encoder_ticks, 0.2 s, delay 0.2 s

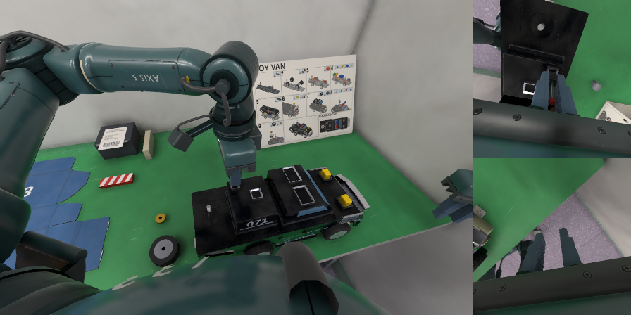R joints 96 71 -103 103 -91 82 31, 433 -381 114, 1 -1 -100, 0 -100 1, 23. L joints 97 35 -86 123 -81 93 28, 341 92 203, 0 0 -100, 87 49 0, 11. Torso joints 380. Base. Head 16 46. Camera 107 22 510, 67 19 -72, 27 -96 0
3141,2861,872,3220,1018,2979,2405,23,3154,2449,1068,3451,1128,3109,2365,11,380,0,0,2048,2225,2568

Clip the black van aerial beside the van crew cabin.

3141,2861,872,3220,1018,2979,2405,23,3139,2448,1056,3454,1106,3097,2368,1,380,0,0,2048,2224,2568
